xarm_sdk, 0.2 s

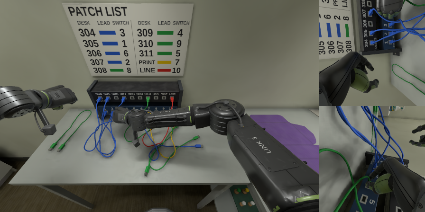R 553 187 884, 82 1 -58, -2 100 0, 0, tips 17 37 124, 17 53 126, 6 44 66, -10 42 59, -22 41 54. L 494 407 1012, 44 55 -71, -78 63 0, 16, tips 15 -25 124, 15 -68 125, 6 -44 74, -10 -40 66, -22 -39 59. Base. Head 0 42. Camera 102 3 1353, 75 0 -66, 0 -100 0
right.set_servo_cartesian([553.4, 186.5, 884.4, 179.8, 54.8, -179.3])
right.set_gripper_position(0)
right.move_thumb(17.3, 36.9, 124.5)
right.move_index(17.0, 52.9, 125.7)
right.move_middle(6.0, 44.3, 66.0)
right.move_ring(-10.4, 41.5, 58.9)
right.move_little(-21.6, 40.7, 53.7)
left.set_servo_cartesian([493.7, 406.9, 1012.0, -179.6, 44.8, -128.4])
left.set_gripper_position(139)
left.move_thumb(14.6, -25.2, 124.2)
left.move_index(15.2, -68.1, 125.3)
left.move_middle(6.3, -43.7, 73.7)
left.move_ring(-10.2, -40.4, 66.0)
left.move_little(-21.5, -39.3, 59.3)
base.move(0.0, 0.0, 0.0)
head.move(0.0, 41.6)

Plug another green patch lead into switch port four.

right.set_servo_cartesian([561.3, 183.4, 884.8, 180.0, 55.4, -179.7])
right.set_gripper_position(2)
right.move_thumb(18.3, 63.8, 112.5)
right.move_index(21.7, 26.7, 112.6)
right.move_middle(7.0, 44.3, 66.0)
right.move_ring(-9.7, 41.1, 58.3)
right.move_little(-20.4, 40.7, 53.6)
left.set_servo_cartesian([494.6, 407.0, 1011.5, -179.8, 44.7, -128.5])
left.move_thumb(14.5, -25.3, 124.2)
left.move_index(14.5, -68.1, 125.1)
left.move_middle(6.2, -43.9, 73.5)
left.move_ring(-10.2, -40.4, 66.1)
left.move_little(-21.2, -39.3, 59.3)
